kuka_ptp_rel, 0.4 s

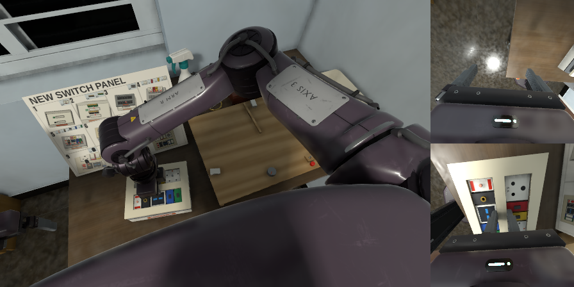R joints 84 -5 -112 87 -68 -5 103, 364 87 74, 0 0 -100, 98 -19 0, 20. L joints 94 92 -112 116 -73 -8 112, 332 421 127, 0 0 -100, 0 -100 0, 110. Torso joints 742. Base. Head -20 60. Camera 117 -19 696, 47 -17 -87, -34 -94 0

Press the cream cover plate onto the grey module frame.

R: PTP_REL {A1 -0.21, A2 -0.12, A3 -0.18, A4 -0.64, A5 0.21, A6 0.05, A7 -0.47}
R: GRIP(0.0)
L: PTP_REL {A1 -0.01, A2 -0.05, A3 -0.01, A4 -0.05, A5 0.01, A6 0.02, A7 -0.01}
